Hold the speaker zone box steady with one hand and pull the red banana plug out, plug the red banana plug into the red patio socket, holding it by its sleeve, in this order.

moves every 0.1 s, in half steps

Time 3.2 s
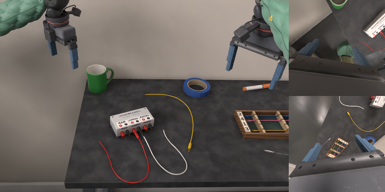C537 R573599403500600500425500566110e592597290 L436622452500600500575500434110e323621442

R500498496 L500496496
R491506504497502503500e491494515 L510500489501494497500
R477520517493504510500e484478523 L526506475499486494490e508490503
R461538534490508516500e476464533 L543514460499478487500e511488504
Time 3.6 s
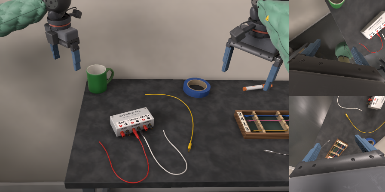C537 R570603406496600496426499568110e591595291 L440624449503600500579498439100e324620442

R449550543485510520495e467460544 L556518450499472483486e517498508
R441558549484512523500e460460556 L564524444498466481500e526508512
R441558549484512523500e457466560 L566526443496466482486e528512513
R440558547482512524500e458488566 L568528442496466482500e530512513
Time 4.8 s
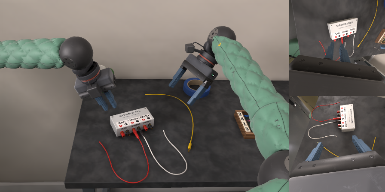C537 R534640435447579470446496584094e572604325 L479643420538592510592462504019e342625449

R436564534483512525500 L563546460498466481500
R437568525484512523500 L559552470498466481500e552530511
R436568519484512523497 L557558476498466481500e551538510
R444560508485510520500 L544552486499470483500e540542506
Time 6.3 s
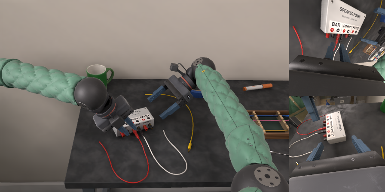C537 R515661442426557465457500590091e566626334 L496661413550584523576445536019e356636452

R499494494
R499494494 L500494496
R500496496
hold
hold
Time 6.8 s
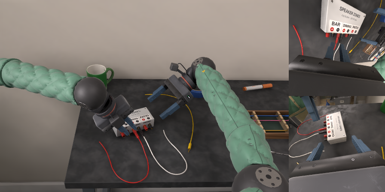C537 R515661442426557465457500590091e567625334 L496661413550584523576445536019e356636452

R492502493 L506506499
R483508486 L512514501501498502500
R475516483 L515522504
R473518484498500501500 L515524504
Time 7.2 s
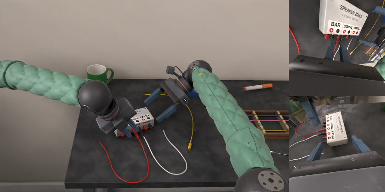C537 R511664439426557465457500590091e568627332 L498665414549584524576446536019e358637452

R475514485 L515524504
R482508489500500500493 L515520504
R490502492 L512514501
R496500495500500500460 L507510501
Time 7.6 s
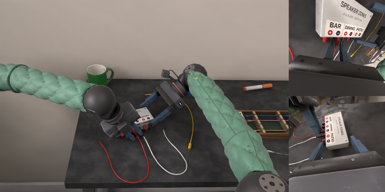C537 R508666438426557465457500590084e569629332 L500669415549584523576446536019e360640452

R498498496500500500460 L504506500
R501498497500500500490 L502502499
R501498497500500500490 L501498497
R501498497500500500490 L501498497500500500481
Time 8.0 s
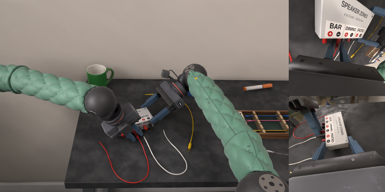C537 R508666438426557465457500590069e569629332 L501670415549584524576446536019e361641452

hold
hold
hold
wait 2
L503496492
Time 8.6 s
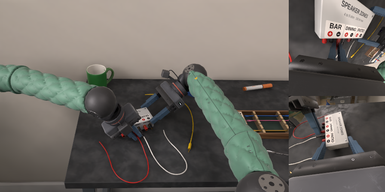C537 R508666438426557465457500590069e569629332 L501670415549584523576446536008e361641452

L505496487
L509496481e517500503
R499498498e489506510 L510496473
Re490502511 L511496471
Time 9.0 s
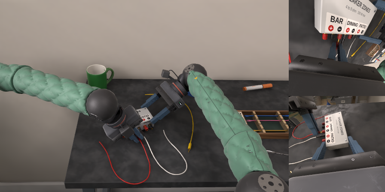C537 R508666438426557464457500590069e568629332 L503670412549584524576446536008e363640452

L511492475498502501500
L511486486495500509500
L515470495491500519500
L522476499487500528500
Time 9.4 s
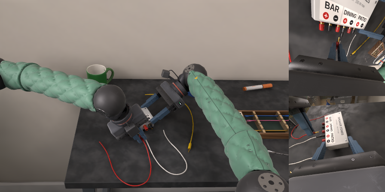C537 R508666438426557465457500590069e569628332 L505667410541589519581455538008e371639453

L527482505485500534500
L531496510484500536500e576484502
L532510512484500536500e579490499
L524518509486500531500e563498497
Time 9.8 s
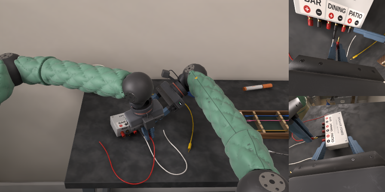C537 R508666438426557465457500590069e568627332 L511667412520597510588478542008e385634454

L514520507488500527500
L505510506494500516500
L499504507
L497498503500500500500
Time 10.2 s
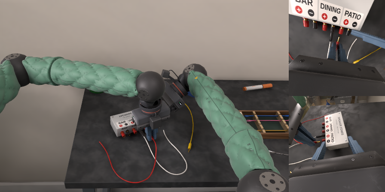C537 R508666438426557465457500590069e568627332 L513670414507600504590492543008e391634453

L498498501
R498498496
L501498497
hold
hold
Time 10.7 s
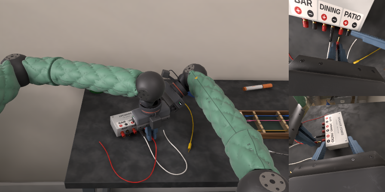C537 R508666438426557465457500590069e569627332 L513671414508600504590491542008e391634453

hold
L498496501511498506500
L499496503523498511500
L500496500523498511500
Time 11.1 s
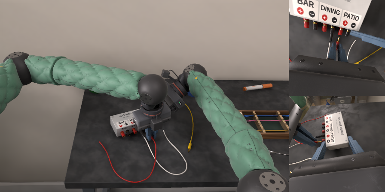C537 R508666438426557465457500590069e569627332 L512671415503599514590492542008e394632453

L500498500517498508500
R498498496 L496498506511498504500
L493498510
L492496512
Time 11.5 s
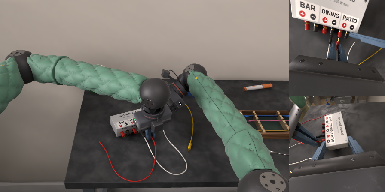C537 R508666438426557465457500590069e569627332 L512671417500598520590491543008e396630453

L492496512
L491498515501502502500
L490498520
L490498520503502501500
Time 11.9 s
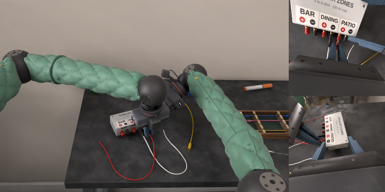C537 R508666439425557466458500591069e569627332 L510671420500598519591492542008e394630453

L491498519504502500500
L494498516
hold
L501498502
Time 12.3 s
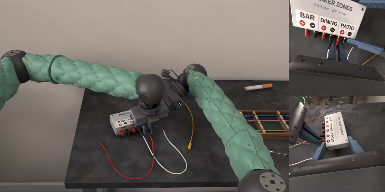C537 R507666439425557467459499591069e569627332 L509671421500598519591492541008e392630453

L505498496503498501500
L507498490
L507496486500498500500e511502499
Re486518513 L504498489e509500500
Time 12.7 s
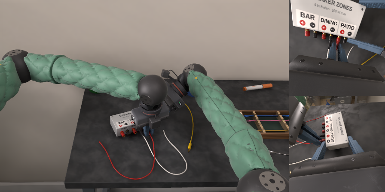C537 R508666438426557465457500590069e569627332 L510671420500598520590492543008e394630453

L502498495
R499498498 L501498497
hold
hold
R499498498500500500516 L501498497502502499510
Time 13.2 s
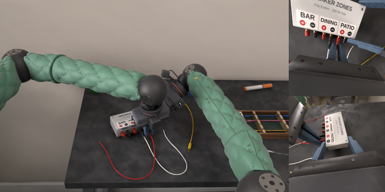C537 R508666438426557465457500590069e569628332 L510671420500598520590492542008e394629453

L501498497502502499505
L501498497500500500500
hold
L501496497
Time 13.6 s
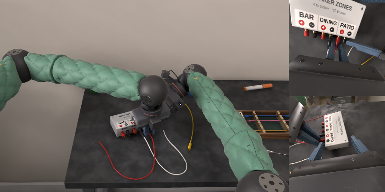C537 R508666438426557464457500590085e568628332 L510671420500598520590492542013e394629453

hold
R503492497 L500492496
R509490500 L499484494
R518480505500500500506 L500472491
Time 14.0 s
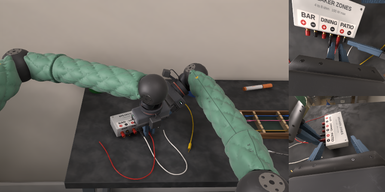C537 R509666438426557465457500590085e568628332 L510670420500598520590492542013e394629453

R529470511 L501456488
R538454515e479502521 L501438484e513462499
R543442517e472482526 L501424478e514434496
R541436516e470470530 L503416474500500500527e512414492
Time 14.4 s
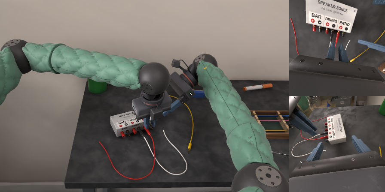C537 R517656443426557465457500590091e566625334 L511656416500598520590492542013e395620453

R535432513 L507416472e515414491
R523446507 L506434475500500500540e514440491
R516456506 L506450480500500500540e519472493
R508476503 L503472488500500500526e514492496
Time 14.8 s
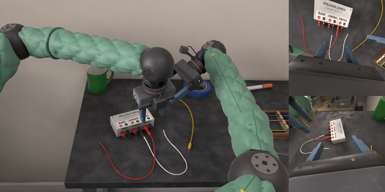C537 R522645445426557465457500590091e563617337 L512644412500598520590491542053e397605451

R504490498 L502486495e506502499
Le509510500
L500496496
hold
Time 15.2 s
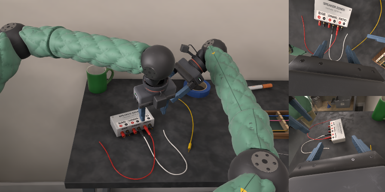C537 R522645445426557464457500590091e563617337 L512643412500598520590491542060e398605451

hold
hold
hold
hold
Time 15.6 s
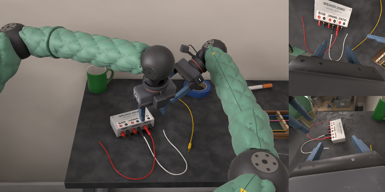C537 R522645445426557464457501590091e563617337 L512643412500598520590491542060e398605451

hold
hold
hold
hold
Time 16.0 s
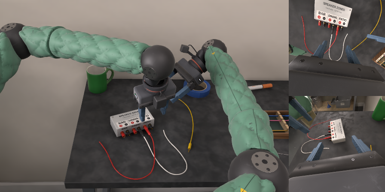C537 R522645445426557464457501590091e563617337 L512643412500598520590491542060e398605451

done
